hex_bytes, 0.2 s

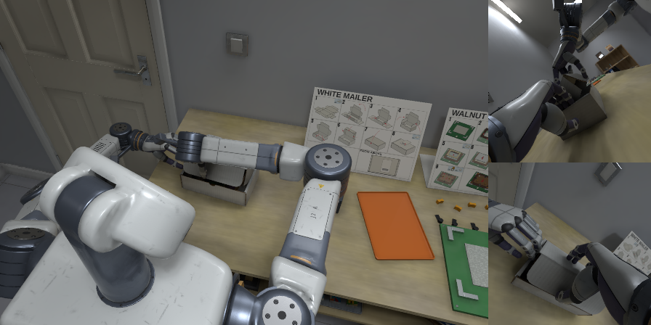R -89 780 742, 4 99 11, 34 -11 93, 70, tips 15 2 124, 24 88 125, 6 88 125, -10 40 66, -22 39 60. L -182 835 792, 75 63 -22, -60 78 19, 30, tips 15 -24 124, 21 -69 126, 4 -69 126, -13 -70 122, -27 -72 109. Base. Camera 894, 1 72 69, 100 -2 0

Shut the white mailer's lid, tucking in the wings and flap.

8068508727C37F27FA6CE8008008007F280B800800800800800800800800800800800800800800800800D6180080080080080080080980D7F5800800800800800800800800800
